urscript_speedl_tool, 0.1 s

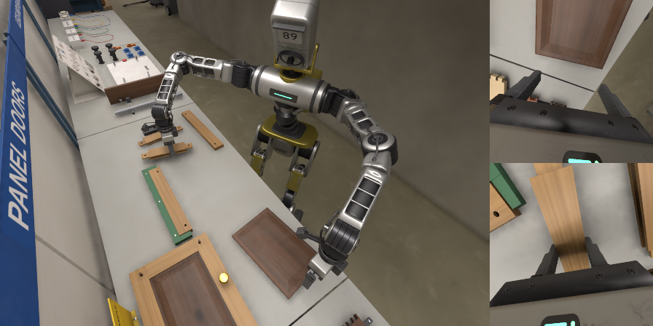R -337 788 818, 0 100 0, -35 0 94, 49. L 226 719 246, 0 100 0, 75 0 67, 110. Base. Camera 825, 1 73 68, 100 -1 0

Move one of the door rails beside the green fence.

speedl(in_tool([-0.085, -0.087, -0.090, 0.01, 0.00, -0.25]), a=5) # right
rq_move(164) # right
speedl(in_tool([0.000, 0.000, 0.000, 0.00, 0.00, 0.00]), a=5) # left
rq_move(0) # left
set_base([0.000, 0.000, 0.00])
